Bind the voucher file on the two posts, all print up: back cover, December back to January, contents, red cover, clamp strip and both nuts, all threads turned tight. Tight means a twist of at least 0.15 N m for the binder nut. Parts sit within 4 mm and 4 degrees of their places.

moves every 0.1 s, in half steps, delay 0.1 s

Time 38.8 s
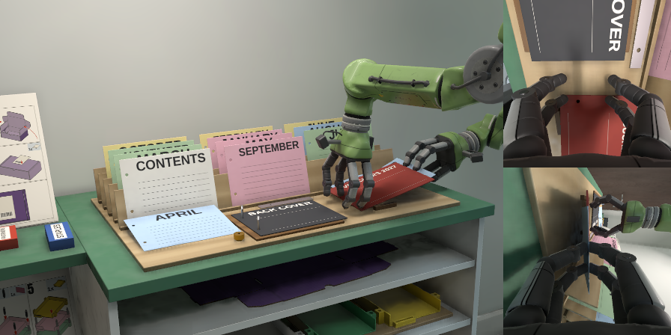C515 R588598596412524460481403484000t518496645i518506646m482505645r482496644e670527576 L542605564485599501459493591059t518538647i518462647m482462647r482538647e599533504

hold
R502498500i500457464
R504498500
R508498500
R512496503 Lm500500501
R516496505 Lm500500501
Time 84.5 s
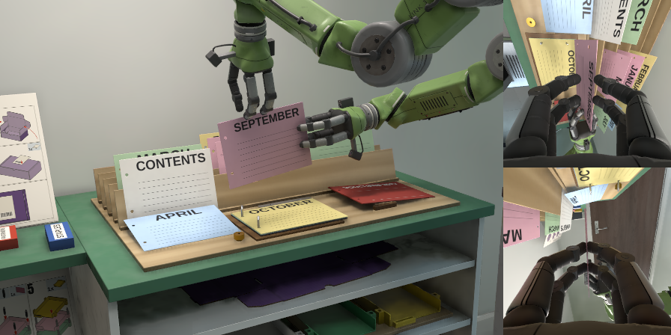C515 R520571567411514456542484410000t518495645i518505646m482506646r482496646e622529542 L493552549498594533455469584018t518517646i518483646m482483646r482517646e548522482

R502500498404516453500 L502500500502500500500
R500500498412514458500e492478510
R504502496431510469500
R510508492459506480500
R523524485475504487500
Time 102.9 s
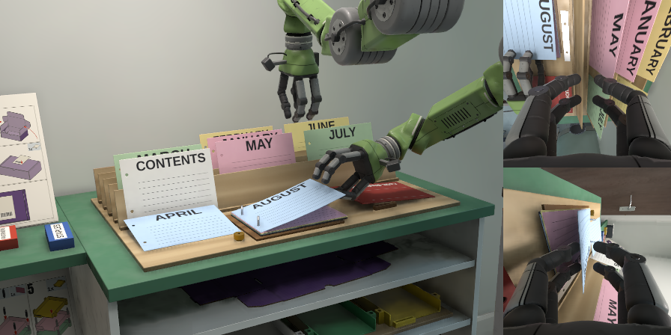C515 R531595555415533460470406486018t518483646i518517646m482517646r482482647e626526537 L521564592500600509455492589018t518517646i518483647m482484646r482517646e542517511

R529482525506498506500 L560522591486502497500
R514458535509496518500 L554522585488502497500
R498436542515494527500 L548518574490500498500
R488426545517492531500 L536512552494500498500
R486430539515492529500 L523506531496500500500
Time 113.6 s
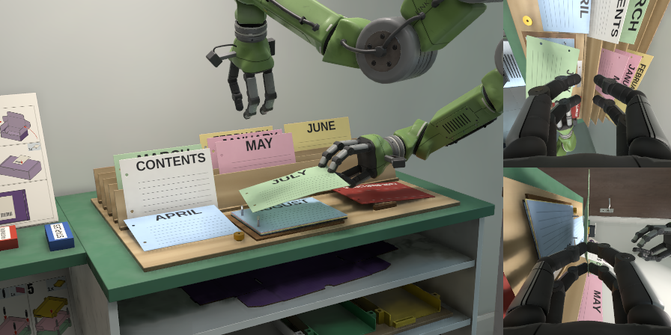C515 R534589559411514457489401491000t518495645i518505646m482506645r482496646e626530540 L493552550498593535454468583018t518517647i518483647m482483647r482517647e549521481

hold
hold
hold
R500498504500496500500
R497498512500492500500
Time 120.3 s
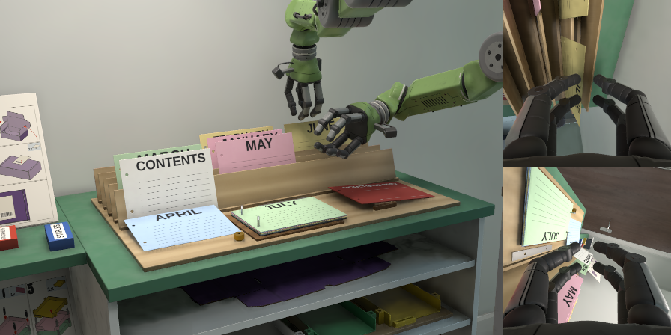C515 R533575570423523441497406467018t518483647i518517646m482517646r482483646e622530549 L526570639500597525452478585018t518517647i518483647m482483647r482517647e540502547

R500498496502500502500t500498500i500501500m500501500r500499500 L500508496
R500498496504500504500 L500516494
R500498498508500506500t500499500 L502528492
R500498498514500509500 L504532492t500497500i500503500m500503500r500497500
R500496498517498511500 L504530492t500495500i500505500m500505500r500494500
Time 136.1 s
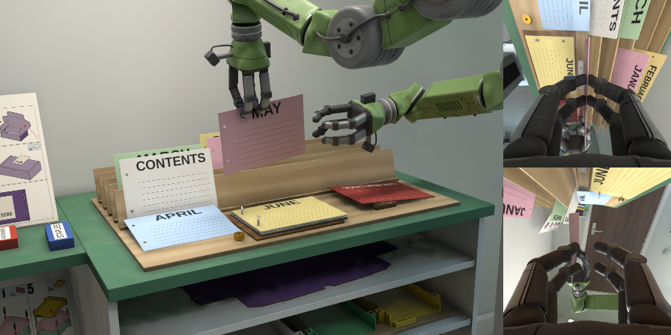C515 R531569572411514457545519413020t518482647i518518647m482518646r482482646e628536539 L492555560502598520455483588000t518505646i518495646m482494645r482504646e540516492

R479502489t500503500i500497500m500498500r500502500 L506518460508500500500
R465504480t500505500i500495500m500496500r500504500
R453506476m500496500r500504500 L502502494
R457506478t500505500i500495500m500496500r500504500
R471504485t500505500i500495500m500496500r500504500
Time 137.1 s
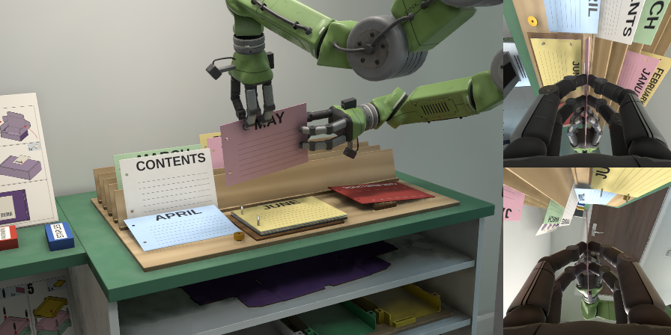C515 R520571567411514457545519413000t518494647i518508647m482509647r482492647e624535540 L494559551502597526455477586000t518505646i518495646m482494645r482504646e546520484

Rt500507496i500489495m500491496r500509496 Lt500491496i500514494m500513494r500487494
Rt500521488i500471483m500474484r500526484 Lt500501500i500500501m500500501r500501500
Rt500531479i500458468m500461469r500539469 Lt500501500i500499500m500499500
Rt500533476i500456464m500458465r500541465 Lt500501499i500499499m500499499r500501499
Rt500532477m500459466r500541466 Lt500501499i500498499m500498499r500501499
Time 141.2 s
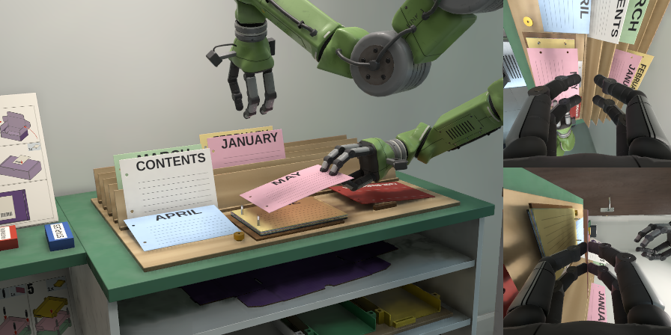C515 R534590557411514457487401494000t518496646i518506646m482505645r482495645e628534536 L493552550498594535454468583018t518517647i518483646m482483646r482517647e547526482

R483500483502500494500
R486500489502500496500
R494508494
R498514498
R502514498
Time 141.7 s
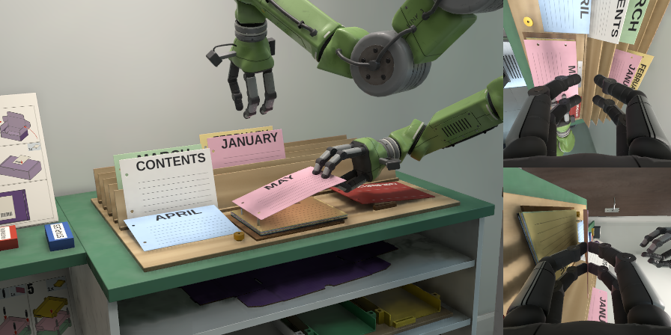C515 R530591554412519457483402492000t518496646i518506646m482505645r482495645e628534535 L493552549498594535454468583018t518517647i518483646m482483646r482517647e547526482

R502508500
R502506500
R502506500
R502508500
R502508498
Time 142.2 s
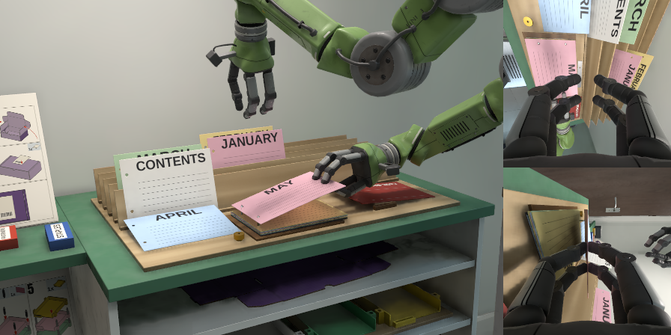C515 R529593554412519457483402492000t518496646i518506646m482505645r482495645e626534537 L493552550498594535454468583018t518517647i518483646m482483646r482517647e547526482

hold
hold
R502498500
hold
Rt500525484i500465475m500467477r500532478 L502500500r500499500
Rt500509496i500486494m500487494r500512494 L496510502498500504500t500496499i500505498m500506498r500494498
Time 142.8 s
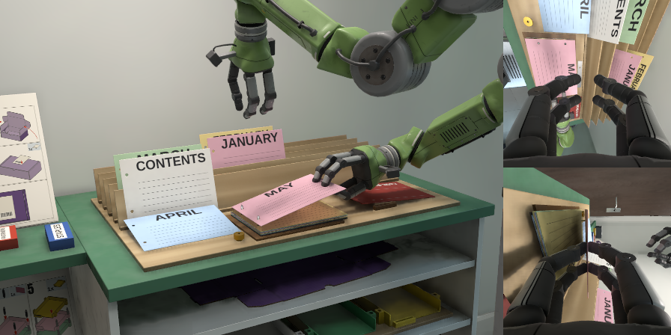C515 R530595554412519457483402492000t518496646i518506646m482505645r482495645e626535537 L493552550498594535454468583018t518517647i518483646m482483646r482517647e547526482

R502500498t500499500i500500501m500500501r500499500 L488524507492500506500t500499500i500501500m500501500r500499500
R502502498t500499500i500501500m500501500 L475548513484498509500t500496498i500506498m500506498r500494498
Rt500499499i500501499m500501499r500499499 L465570516477498513500t500501501i500499501m500498501r500502501
R500502500t500499499i500502499m500502499r500499499 L461590512471498517500i500498501
R502502500500500498500t500495500i500505500m500505500r500495500 L460600502467498520500t500502501
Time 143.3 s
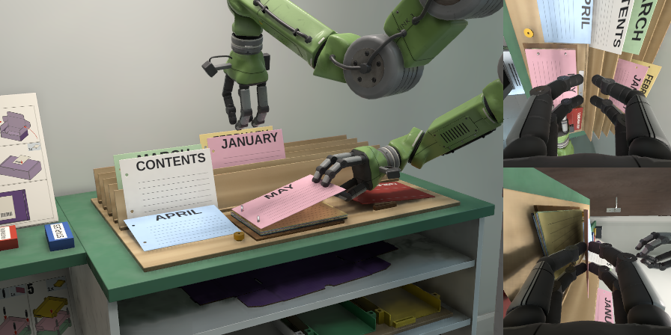C515 R530595554412519457483402492000t518493646i518508647m482508646r482492646e626535537 L488561552492597525456474586011t518514646i518487645m482487645r482513646e544527486

R502500498502500496500t500490500i500510500m500510500r500490501 L465606488465498522500
R504498498504500490500i500508500m500508500r500492501 L471606477467498522500
R504496498509500484500i500504500m500505501 L480598467469498521500
R506498498511500479500t500499501 L486586463473498519500
R514496503509500480500 L491564470479498515500
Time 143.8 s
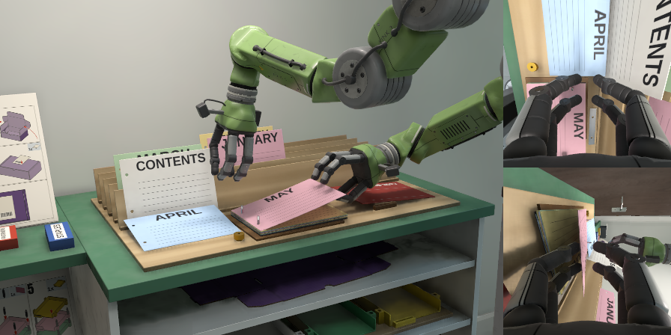C515 R530596555413526458476403489018t518483646i518517646m482517646r482483646e627534535 L479588548476597496457493590016t518516647i518484646m482484646r482516647e542532491

R521496511507500486500 L495540480488498509500
R529490519506500496500 L498518490494500504500
R531480526506498504500
R516458535509494516500
R496436544513492527500
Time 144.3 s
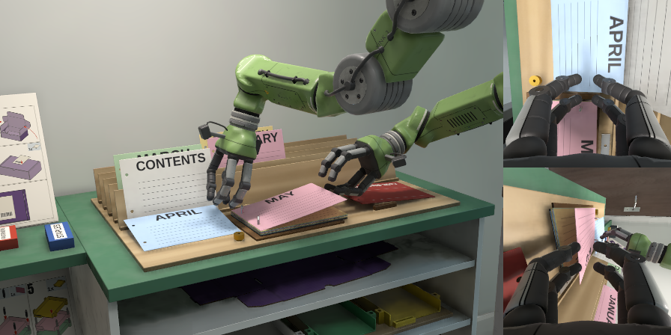C515 R535594557416537460468407483018t518483647i518517646m482517647r482483646e631531533 L477597543469594485456500590016t518516647i518484646m482484646r482516647e542534491

R486426545514492533500
R486428541515494531500
R490446532511496523500
R495464518507496514500
R500482508504498508500
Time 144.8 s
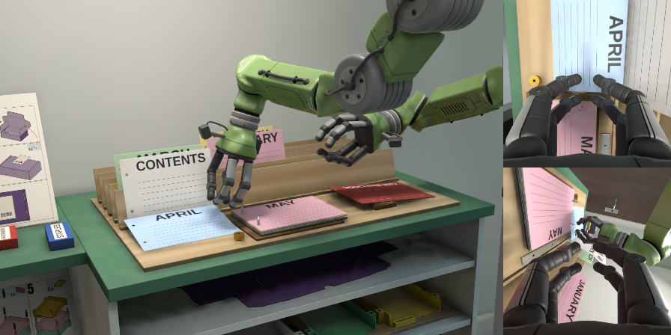C515 R533578568412522458490405471018t518483647i518517646m482517647r482483646e629531538 L477597543469594485456500590016t518516647i518484646m482484646r482516647e542534491

hold
hold
hold
L502508500
L502518500
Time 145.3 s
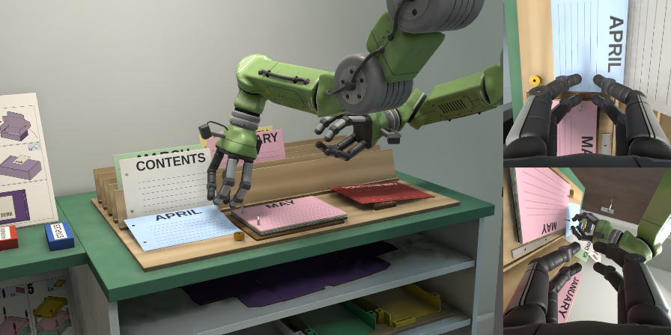C515 R533575570411518458495405469018t518483647i518517646m482517647r482483646e628531539 L477597543469594485456500590016t518516647i518484646m482484646r482516647e542534491

L502526498
L504528498
L504524498
L502516500
L498506498
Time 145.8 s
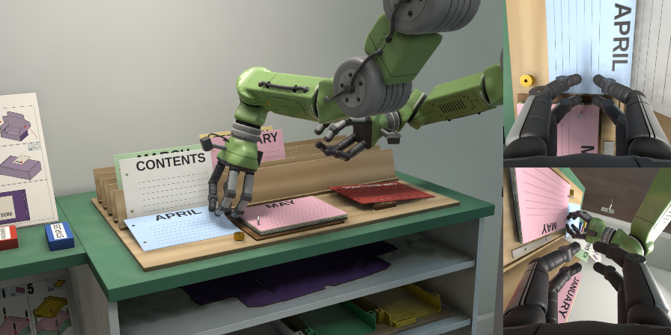C515 R533575570411518458495405469018t518483647i518517646m482517647r482483646e628531539 L477604544469594485456500590016t518516647i518484646m482484646r482516647e542536491

L494502496
L490502492
L488504491r500501500
L486504489
L483502489
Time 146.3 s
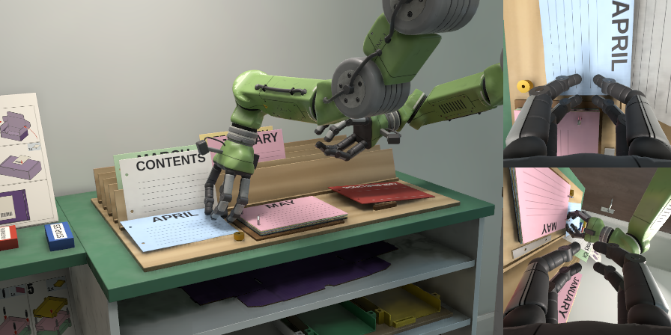C515 R533575570411518458495405469018t518483647i518517646m482517647r482483646e628531539 L475605542469594485457500590016t518516647i518484646m482484646r482516647e542536492

L481500489
L481498489
L481498487500500502500
L481498487
L485500489
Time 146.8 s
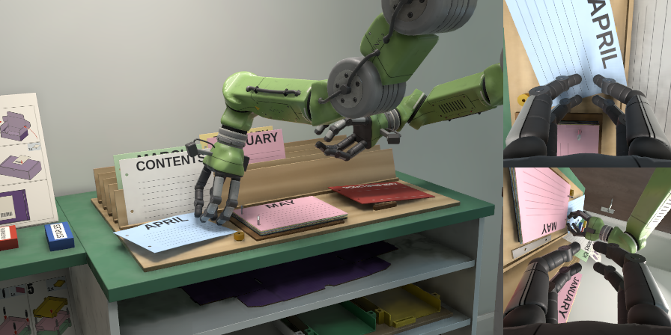C515 R533575570411518458495405469018t518483647i518517646m482517647r482483646e628531539 L470605540469594485456500590016t518516647i518484646m482485646r482516647e540536492

L490500494
hold
Lm500499501
Lm500498501
hold
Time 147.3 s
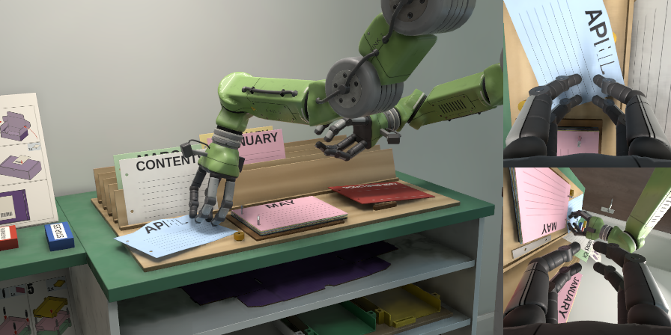C515 R533575570411518458495405469018t518483647i518517646m482517647r482483646e628531539 L468605539469594485456500590016t518516647i518484646m482485646r482516646e539536492

hold
R490502490500500498500t500495500i500505500m500505500r500495500 L502486498t500506500i500494500m500492500r500506500
R475504481500502494500t500494500i500506500m500506500r500494500 L502474498t500507500i500493500m500489500r500507500
R452508466499504488500 L498458496500496498500m500492500
R432512451497506484500 L486454489498494494500m500498500
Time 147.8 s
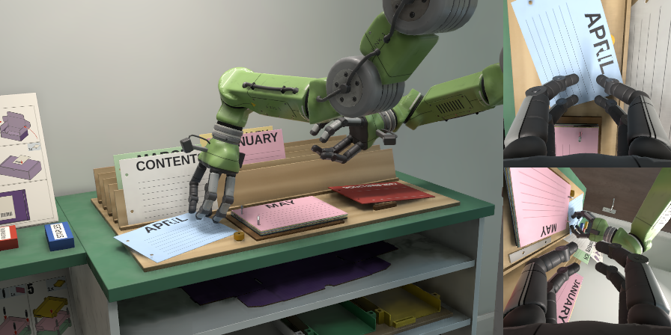C515 R529576568411521459492405469027t518478647i518521646m482521647r482479646e628530539 L468602539469594485456500590027t518522647i518479646m482477647r482521646e540535492

R419516438497508482500 L455466472497488486500
R409518434497508480500 L426488452495482480500
R403518433497508478500 L407496439495478480500m500501500
R403518433497508478500 L403498437497480482500
R405518431497508478500 L403498437497480482500
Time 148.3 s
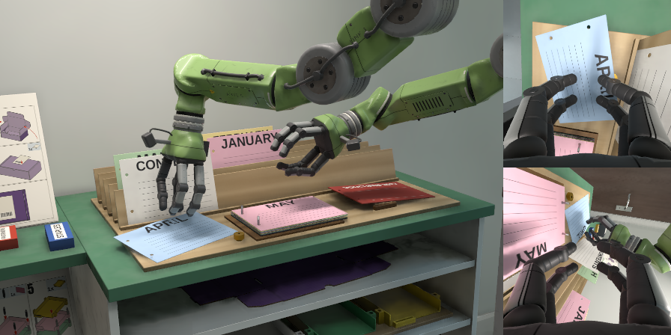C515 R507581552414535463474407473029t518477647i518523646m482523647r482477646e620528536 L453597528485597479445510583029t518523647i518477646m482477647r482523646e527530497

R407518431497508478500 L405498437495482482500
R413516436497508478500 L413504442495484484500
R423514444497508480500 L424510448497486488500
R444510457499506486500 L448510463498490494500
R465504472498504492500 L469506478500494498500
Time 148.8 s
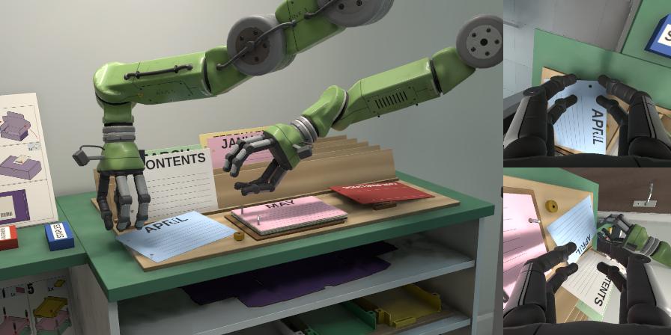C515 R484586537419549467456413478029t518477647i518523646m482523647r482477646e602522535 L431599514503597475436521574029t518523647i518477646m482477647r482523646e500518501

R487500487500502496500 L490504492500498500500
R500498496
hold
L504496498
hold
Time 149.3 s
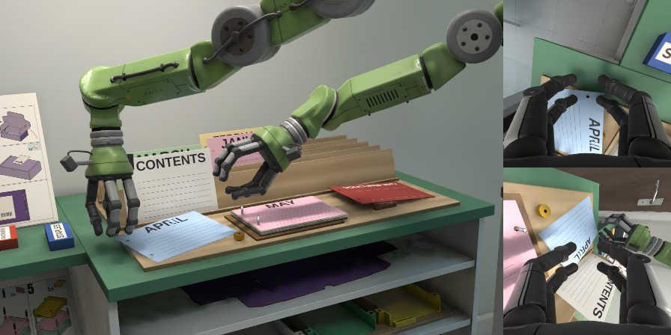C515 R481587534420551468454414478029t518477647i518523646m482523647r482477646e597519534 L428600512504597475435522573029t518523647i518477646m482477647r482523646e494514501

hold
L502504498498500498500
L504510498
L506510498
L506508498
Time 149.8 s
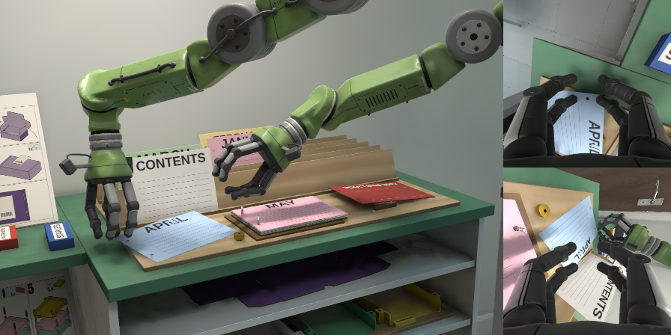C515 R481587534420551468454414478029t518477647i518523646m482523647r482477646e597519534 L428602512505596474435523572029t518523647i518477646m482477647r482523646e492513502

L504508498
L504508498
L502506498
L504506498
L504504500
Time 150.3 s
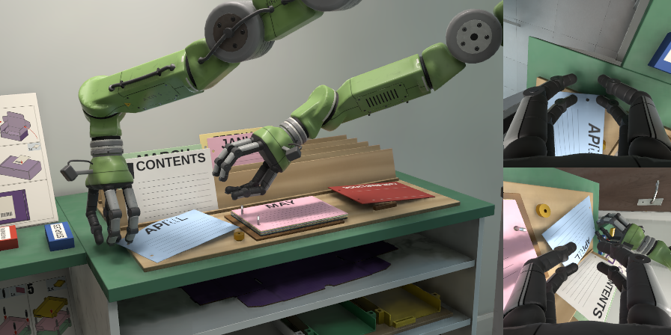C515 R481587534420551468454414478029t518477647i518523646m482523647r482477646e597519534 L428605512505596474435523572029t518523647i518477646m482477647r482523646e491513502

L504502500
hold
L506500496
L504502498
L504502498
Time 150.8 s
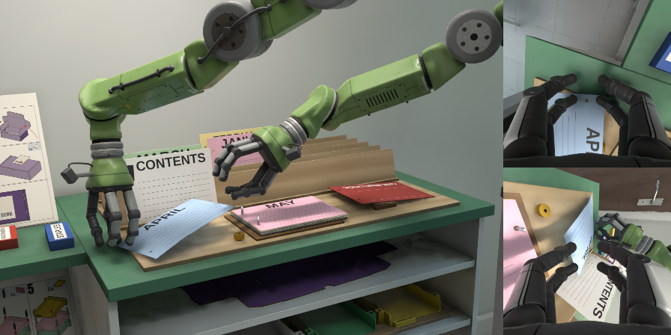C515 R481587534420551468454414478029t518477647i518523646m482523647r482477646e597519534 L428606512505596474435523572029t518523647i518477646m482477647r482523646e490513502

L504500498
hold
hold
Lr500501501
hold
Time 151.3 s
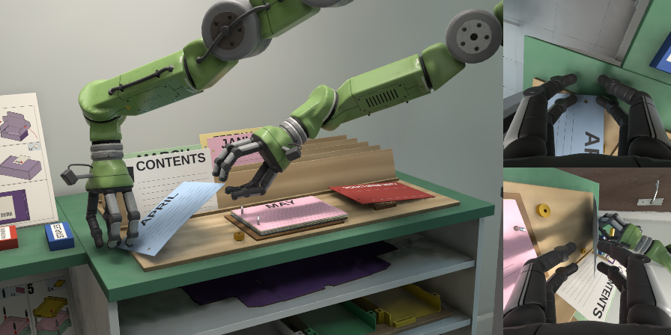C515 R481587534420551468454414478029t518477647i518523646m482523647r482477646e597519534 L428606512505596474435523572029t518523647i518477646m482477647r482523646e490512503

R498498496498500502500
R488500491496500504500
R475502487496498508500t500506500i500495500m500494500r500504500
R463508482496498508500
R461512480496500506500t500506500i500495500m500494500r500504500
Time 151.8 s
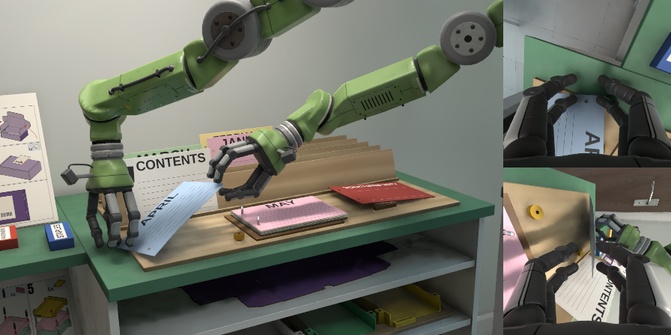C515 R477587533419547466457412480024t518480647i518521647m482521647r482479646e594520535 L428606512505596474435523572029t518523647i518477646m482477647r482523647e490512503

R471512485t500506500i500495500m500494500r500504500
R484508491t500506500i500495500m500494500r500504500
R496502496t500506500i500495500m500494500r500504500 Lr500502501
Rt500506500i500495500m500494500r500504500
Rt500506500i500495500m500494500r500504500
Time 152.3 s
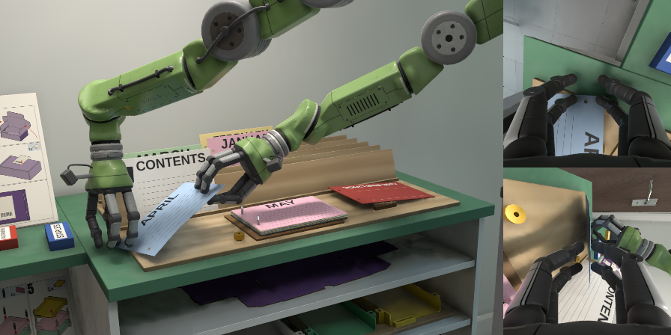C515 R471590530418546466458411482009t518489647i518514647m482513647r482484646e586520535 L427607512505596474435523572029t518523647i518477646m482477647r482522646e490512502

Rt500505499i500495500m500494499r500504500
Ri500495500m500495499r500504500 Lr500502500
Rt500501500i500497500r500504500
Ri500500499r500505500
Rm500499500r500505500
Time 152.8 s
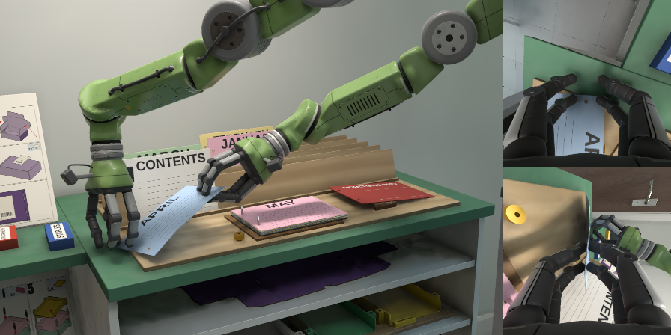C515 R471590530418546466458411482000t518494647i518509647m482506647r482490647e586520535 L428606512505596474435523572029t518523647i518477646m482477647r482523646e490512502

Rt500507497i500490496m500491496r500508497
Rt500519489i500471484m500473484r500525485 Lr500502501
R504496498t500529480i500458470m500459468r500538471
Rt500532476i500456465m500457463r500542466
hold
